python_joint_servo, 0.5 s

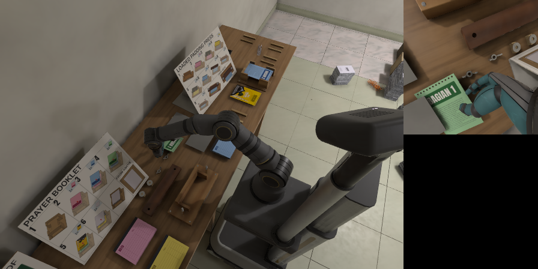R joints 3 49 23 74 -39 57 -73, 578 25 47, 29 -74 -61, -9 61 -78, 29, tips 13 23 104, 17 58 106, 3 72 105. Torso joints 504. Base. Camera 101 516 1097, 27 -50 -82, -88 -47 0
arm.servo_j([0.053, 0.858, 0.403, 1.299, -0.675, 0.999, -1.277])
arm.gripper.move(0.029)
arm.move_thumb(0.013, 0.023, 0.104)
arm.move_index(0.017, 0.058, 0.106)
arm.move_middle(0.003, 0.072, 0.105)
torso.move(0.504)
base.move(0.000, 0.000, 0.000)

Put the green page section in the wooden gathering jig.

arm.servo_j([0.033, 0.919, 0.396, 1.187, -0.653, 1.097, -1.279])
arm.gripper.move(0.027)
arm.move_index(0.018, 0.055, 0.105)
